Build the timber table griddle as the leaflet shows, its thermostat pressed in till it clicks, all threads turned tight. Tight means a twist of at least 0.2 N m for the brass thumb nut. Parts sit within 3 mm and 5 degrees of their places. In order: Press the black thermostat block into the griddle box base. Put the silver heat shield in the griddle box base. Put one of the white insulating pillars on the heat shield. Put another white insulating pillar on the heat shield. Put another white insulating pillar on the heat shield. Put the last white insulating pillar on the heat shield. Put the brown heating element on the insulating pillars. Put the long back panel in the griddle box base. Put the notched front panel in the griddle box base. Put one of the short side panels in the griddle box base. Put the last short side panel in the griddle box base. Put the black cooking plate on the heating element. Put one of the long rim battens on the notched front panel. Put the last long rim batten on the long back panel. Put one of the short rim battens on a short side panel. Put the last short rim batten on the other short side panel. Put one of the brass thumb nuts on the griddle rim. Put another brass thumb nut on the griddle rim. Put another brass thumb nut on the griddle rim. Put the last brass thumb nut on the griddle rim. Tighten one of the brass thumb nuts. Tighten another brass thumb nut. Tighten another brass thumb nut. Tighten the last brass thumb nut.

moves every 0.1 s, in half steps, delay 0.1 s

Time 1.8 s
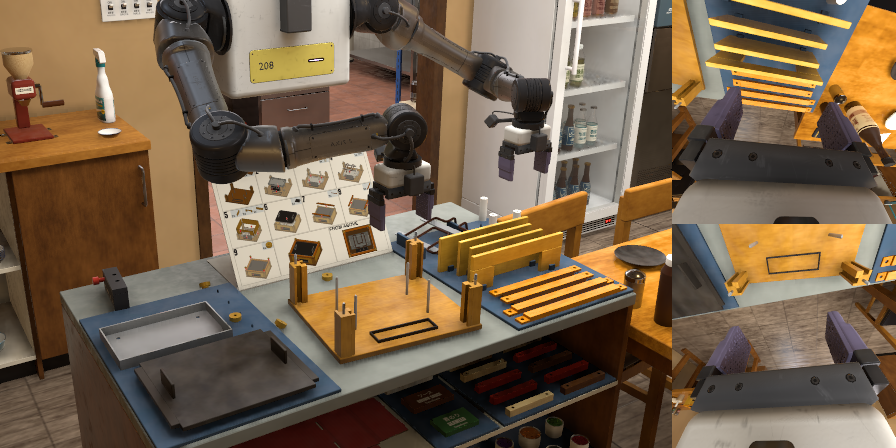C522 R531646605500600500586500551094e450608598 L607651688500600500586500551094e598613769

hold
R500494500 L500496500
R500482500e500482500 L500482500e500482500
R500466500e500466500 L500466500e500464500
R502454499e500454500 L502452499e500454500
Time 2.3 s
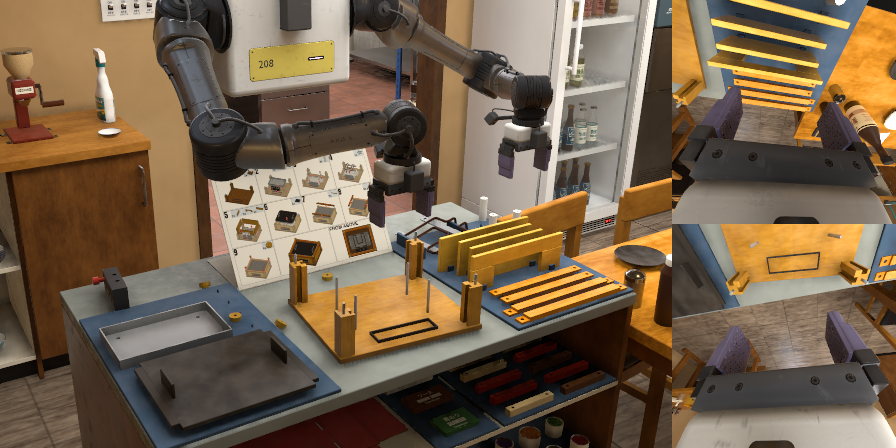C522 R531643605500600500586500551094e450606598 L607649688500600500586500551094e598612769

R500448500e501452497 L500446500e502454499
R500450500e499456498 L500452500e502456499
R500456500e500460500 L500458500e500458500
R500460500e500460500 L500460500e500458500
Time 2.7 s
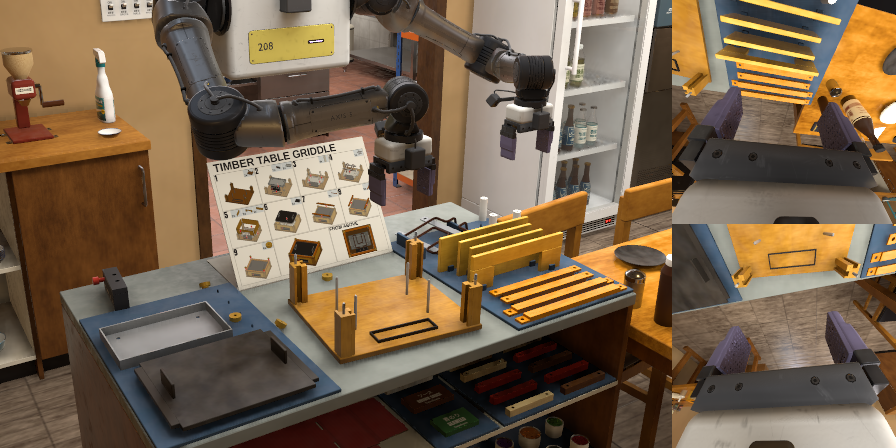C522 R532633605500600500586500551094e450596598 L607638688500600500586500551094e598602769

R500460500e500458500 L500458500e500458500
R500464500e500460500 L500462500e498460501
R500472500e499464503 L500472500e496464501
L500488500
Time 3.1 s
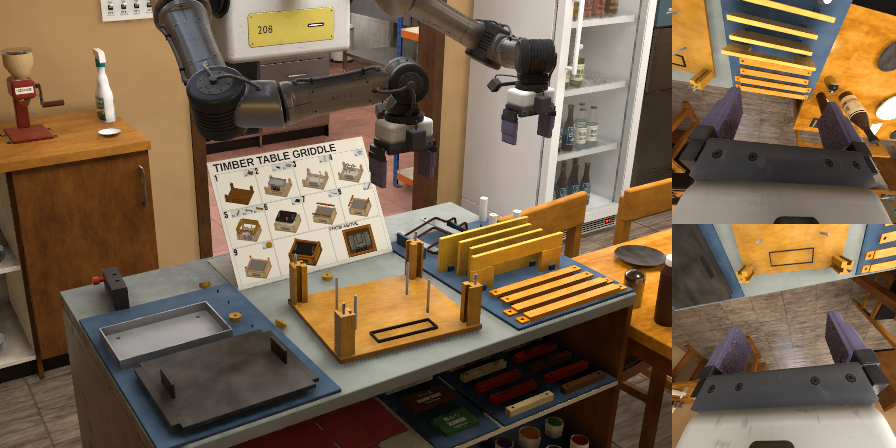C522 R532625605500600500586500551094e451588598 L607630688500600500586500551094e598593769

hold
hold
R500496500
hold
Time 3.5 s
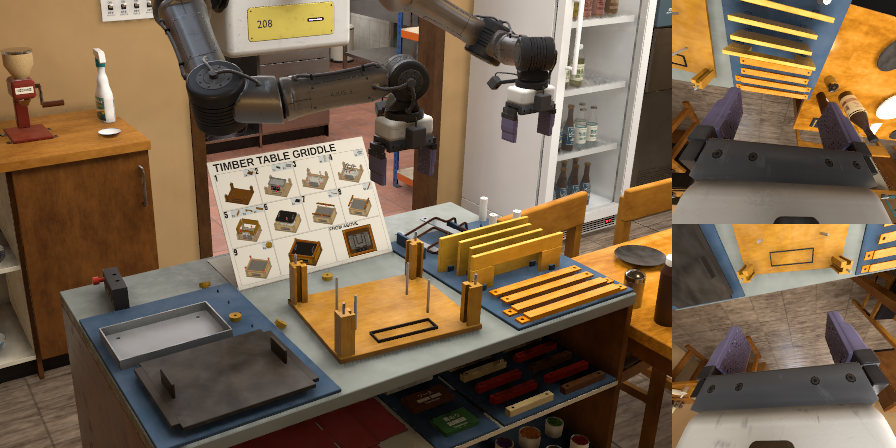C522 R531624605500600500586500551094e450585598 L607629688500600500586500551094e598591769

B501500500
B509500500
B523500500
B533500499
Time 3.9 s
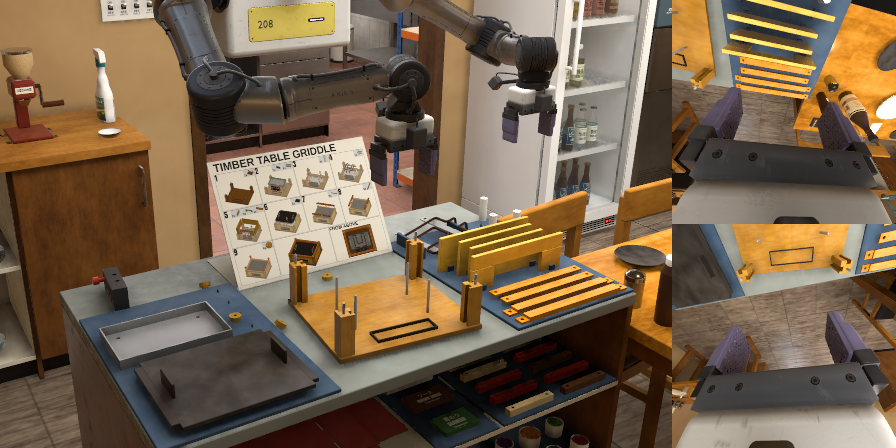C522 R532624603500600500586500551094e451585597 L608629686500600500586500551094e598591768

B533500499
B521500500
hold
hold
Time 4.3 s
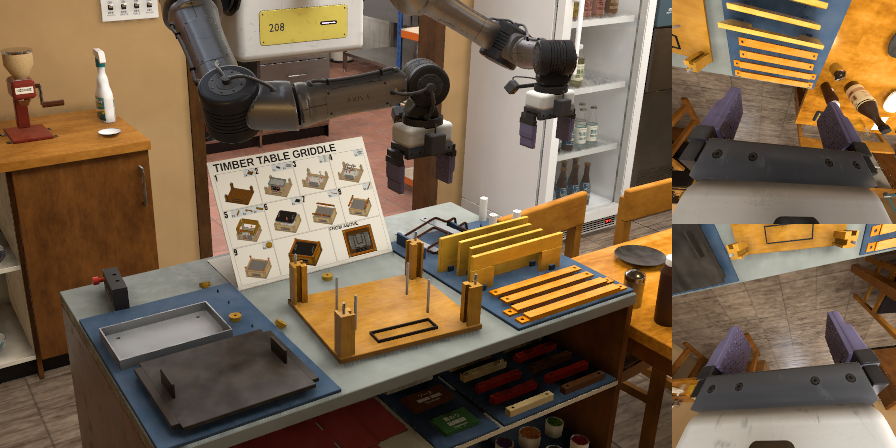C522 R539623592500600500586500551094e457585587 L614629675500600500586500551094e605591757

hold
hold
hold
hold
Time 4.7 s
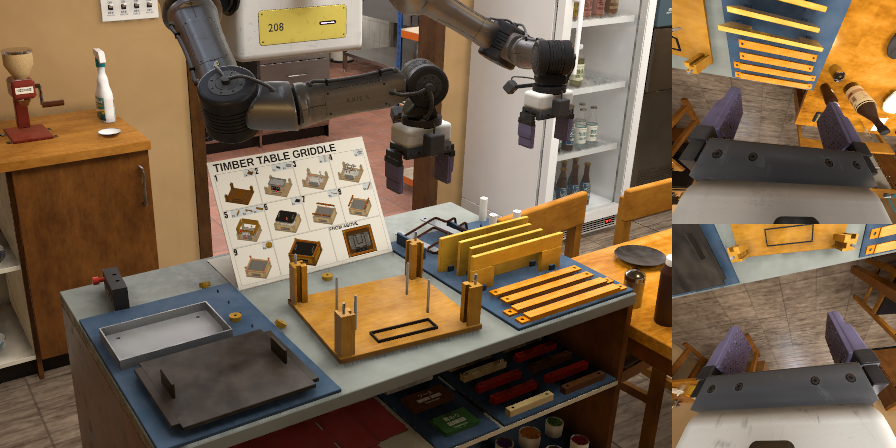C522 R538624593500600500586500551094e457585587 L614629676500600500586500551094e604591757

R485506505500500500460
R468512512
R442524523500502500500
R423532529
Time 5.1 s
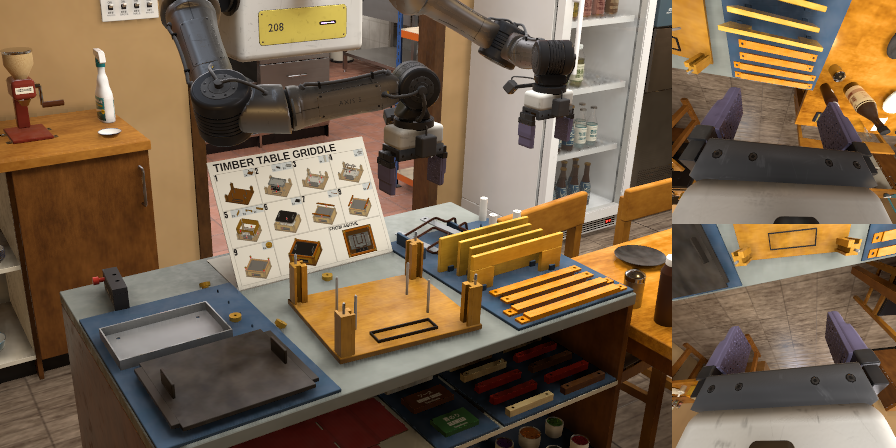C522 R534625595500600500586500551094e454587587 L614629676500600500586500551094e604591757

R408538534498502501500
R404540535
R403540538500502500500
R403540538500502500500
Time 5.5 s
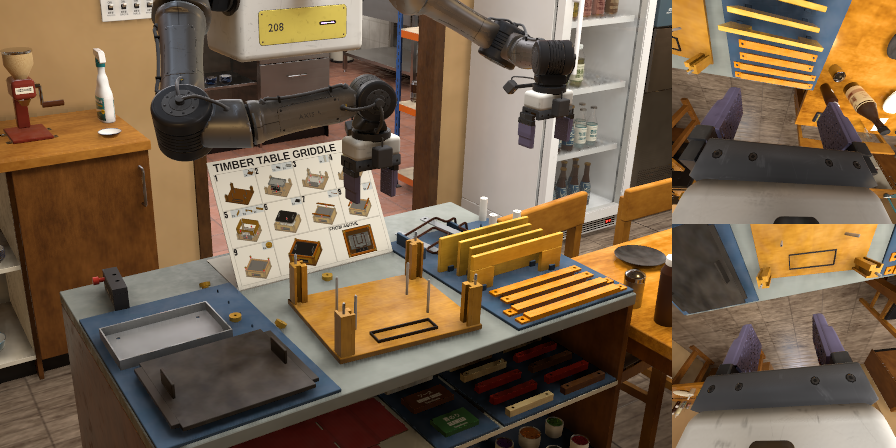C522 R514633602500600499587501550060e437593586 L614629676500600500586500551094e604591757

R402540536500502500500e409512510
R402540536500502500500
R403540538500502500500
R403540538
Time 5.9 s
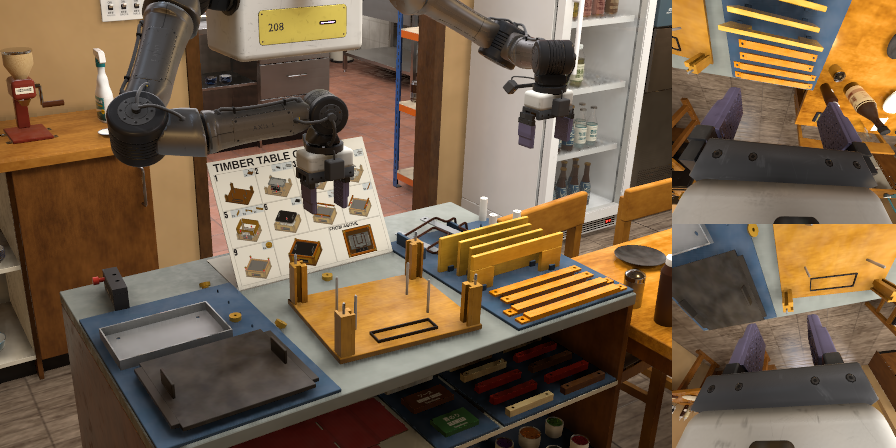C522 R494642610501600498588500548054e417596589 L614629676500600500586500551094e604590757

R405540537498502501500
R402540536
R403540538500502500500
R402540536500502500500
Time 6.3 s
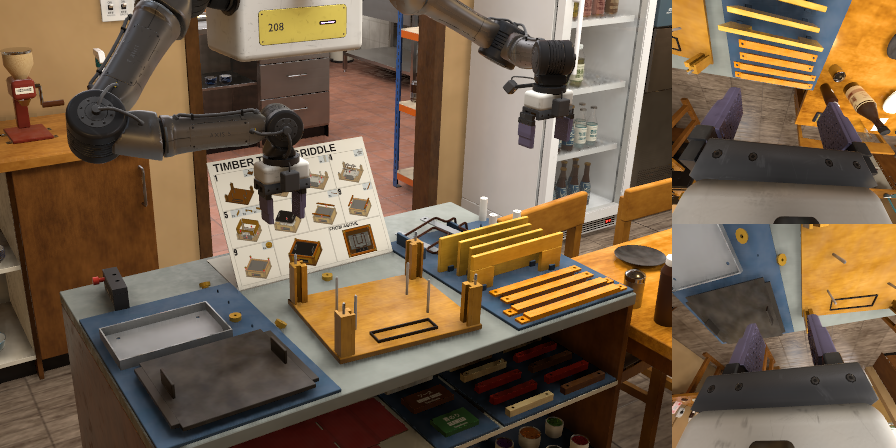C522 R473650618501600497588501547054e397597595 L614629676500600500586500551094e604590757

R402540536500502500500e416474531
R402540536498502501500
R403538538498502501500
R403540538500502500500
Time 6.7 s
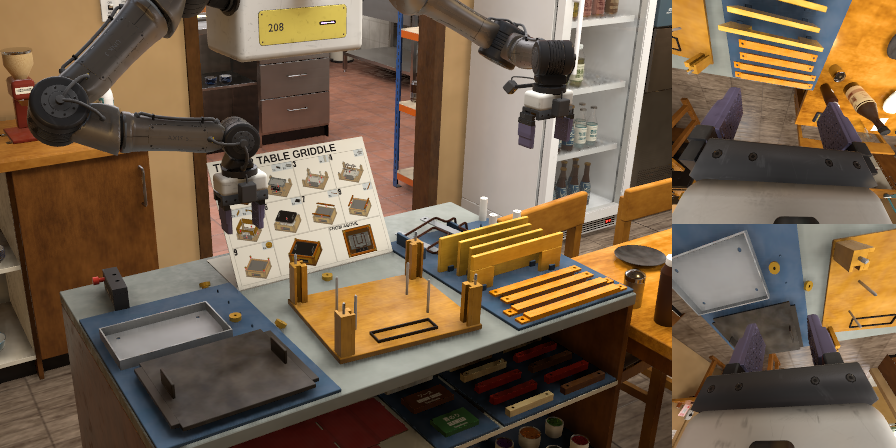C522 R452659626501600496589501546054e379592602 L614629676500600500586500551094e604591757

R403540538500502500500
R402540536
R403540538500502500500
R404538535
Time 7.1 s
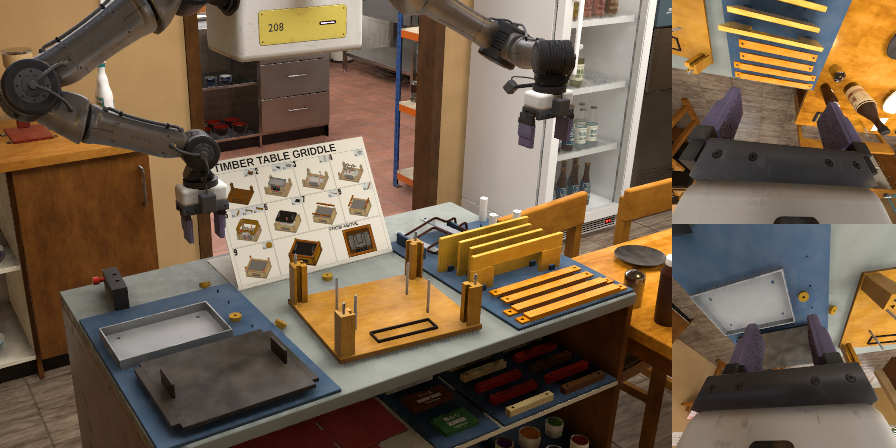C522 R431667634501600496589501545054e364585610 L614629676500600500586500551094e604591757

R402538536497502499500
R402538536
R403540538500502500500
R403542538500504500500
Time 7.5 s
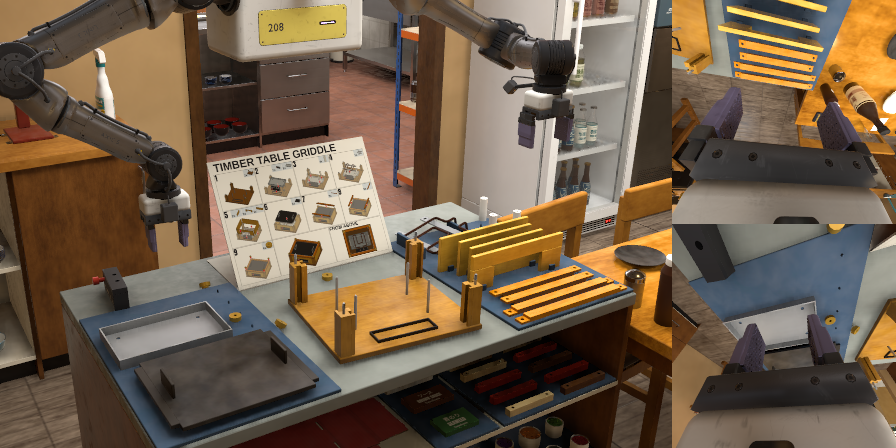C522 R411676641502600495590501544054e355577616 L614629676500600500586500551094e604591757

R405542537
R405542537498502501500e490494514
R410544533
R419544530
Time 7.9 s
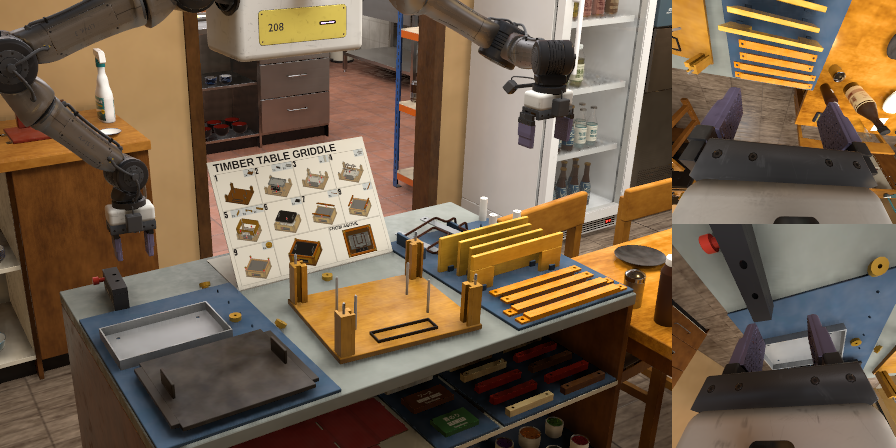C522 R390685649501600494591501542054e351574620 L614629676500600500586500551094e604590757

R440538523500502500500
R464528514
R485516505
hold
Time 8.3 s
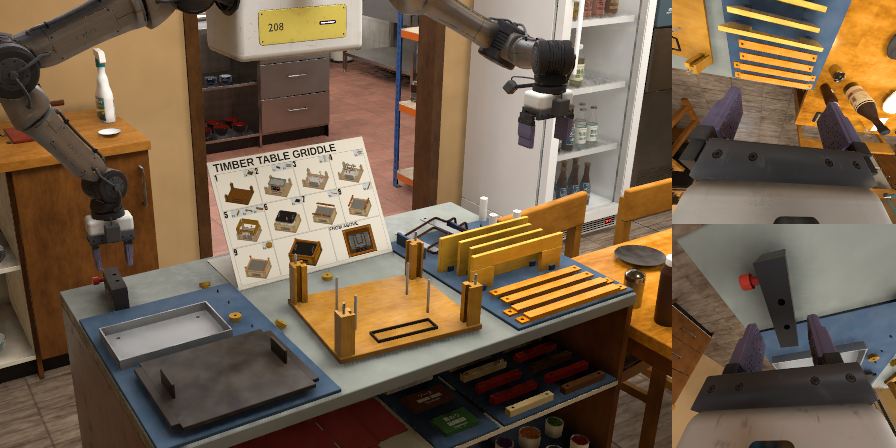C522 R379692653502600494591501541054e350576623 L614629676500600500586500551094e604590757

hold
hold
hold
R501514497
R501530496501500497500
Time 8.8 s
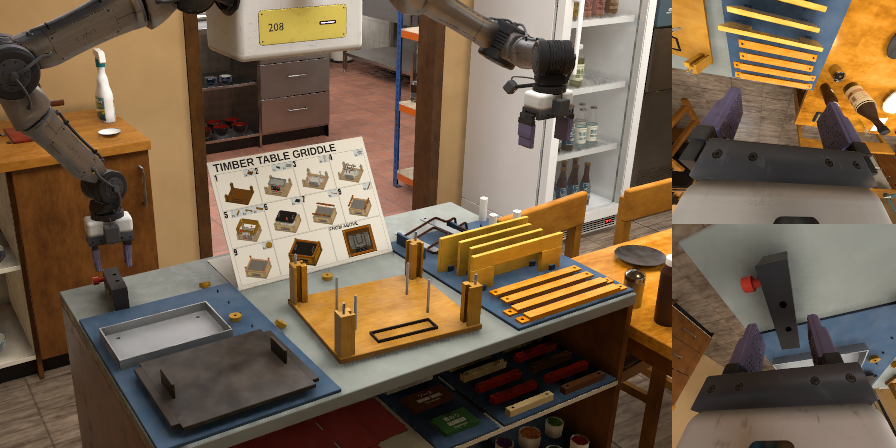C522 R379693653502600494591501541054e350577623 L614629676500600500586500551094e604590757

R503548495
R501556496
R501548497
R501532497500498500500
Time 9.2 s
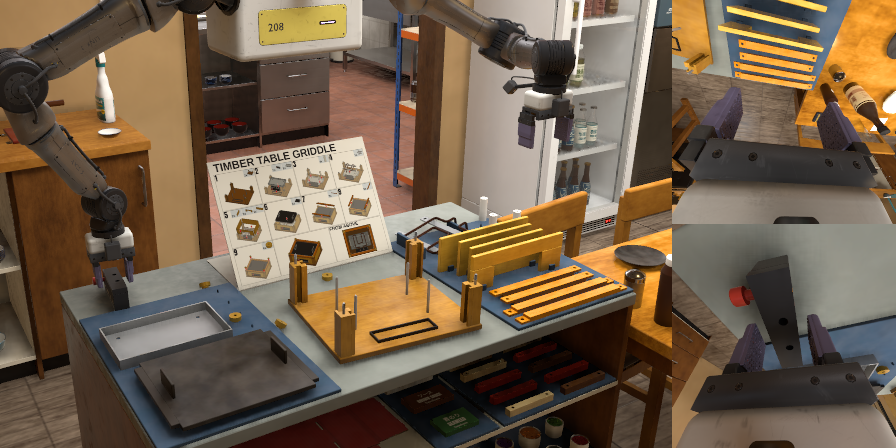C522 R379704652503600494591500541054e353585626 L614629676500600500586500551094e604590757

R500516500
R500506500500500500500
hold
R500498500500500500460
R500498500500500500460
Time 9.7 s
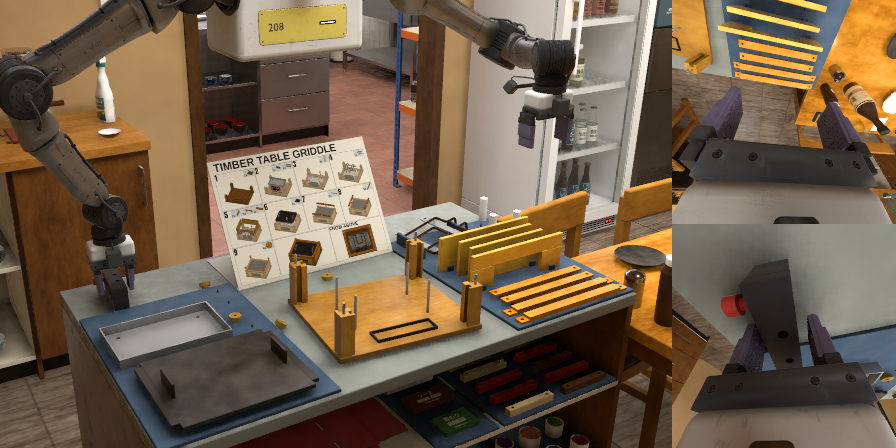C522 R379706652503600495591500541054e354587626 L614629676500600500586500551094e604590757

R500500500500500500460
hold
R500500500500500500460
R500500500500500500460
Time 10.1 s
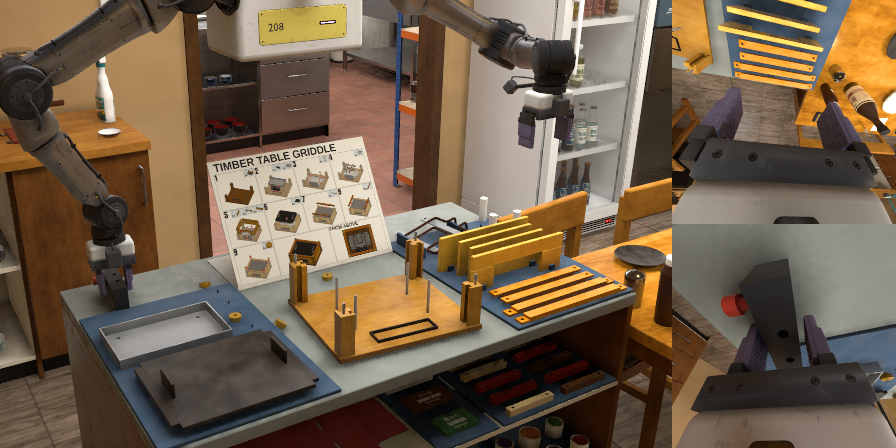C522 R379706652503600495591499542042e354587626 L614629676500600500586500551094e604590757

R500500500500500500467
hold
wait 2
R500492500
R504482499500498500500
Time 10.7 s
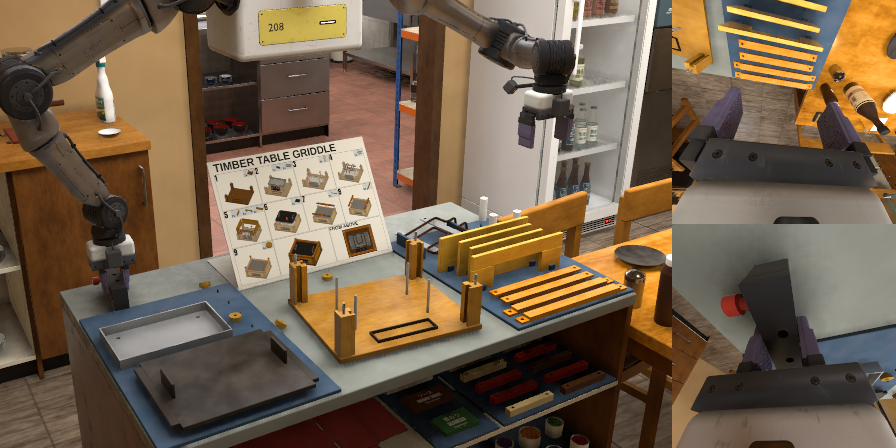C522 R379706652503600495591500541032e354587626 L614629676500600500586500551094e604590757

R521470493500494500500
R544462488501488502500
R571460479501480502500e513490469
R589462476501474502500
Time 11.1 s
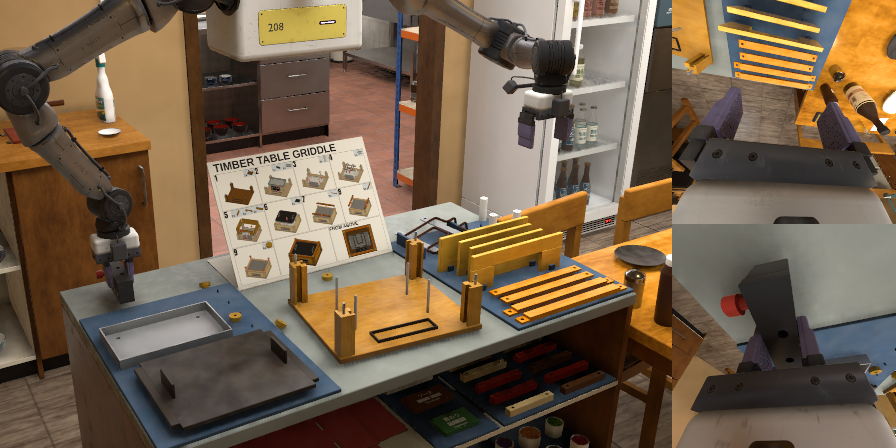C522 R384700651503600495589500546032e353584624 L614629676500600500586500551094e604590757

R598466473501472502500
R601470476501470502500
R603474473500470500500
R603478473500470500500
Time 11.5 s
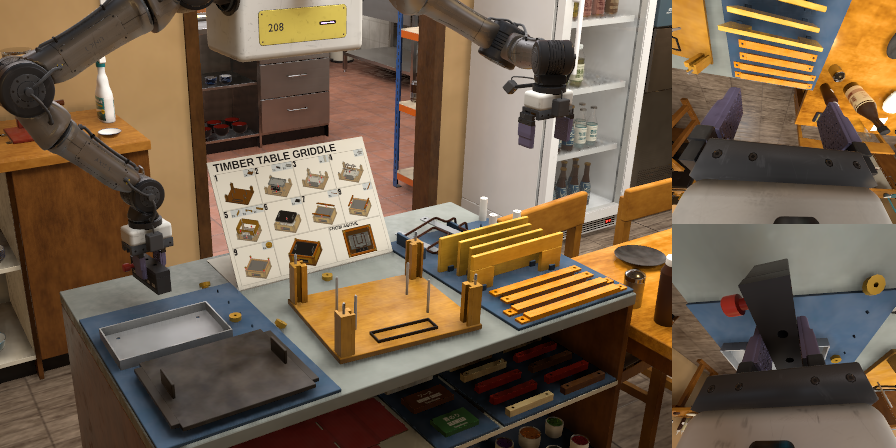C522 R404693646502600496578501563032e358585617 L614629676500600500586500551094e604591757

R605478473501470502500e550532465
R605478473501470502500e557534463
R602478471501472502500e562532463
R603480473501472502500e566532464
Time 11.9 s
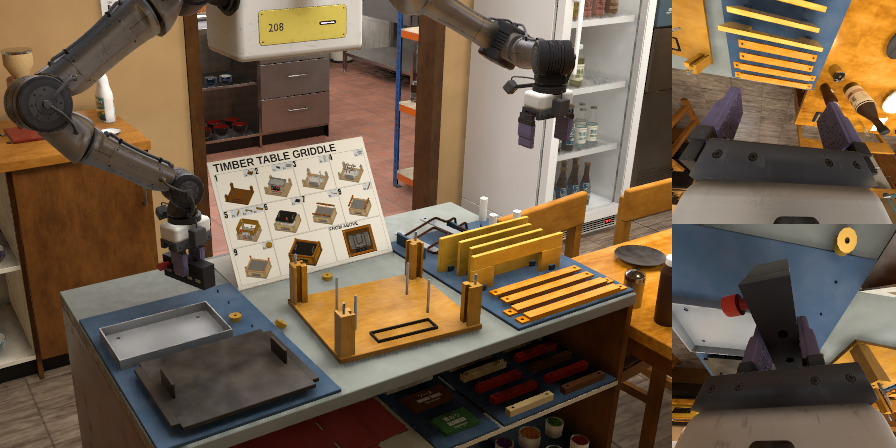C522 R426688640502600497562501578032e368592610 L614629676500600500586500551094e604591757

R605480473500470500500e572530464
R605480473500470500500e576526463
R602478471499470503500
R602478471501470502500
